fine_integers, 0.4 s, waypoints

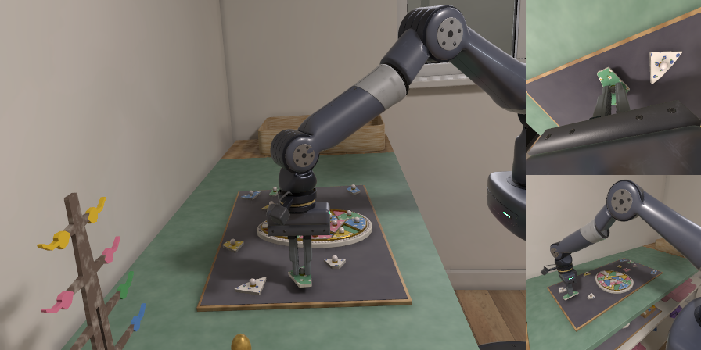R 611 268 48, 0 0 -100, 100 -6 0, 11. Base. Camera 582 1128 484, 10 -95 -28, -99 -8 -8
61052,26825,4752,-22809,-21583,-9,1071,0,0,0

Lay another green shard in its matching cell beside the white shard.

61578,18970,7209,-28890,-12519,-78,0,-2,-4,0
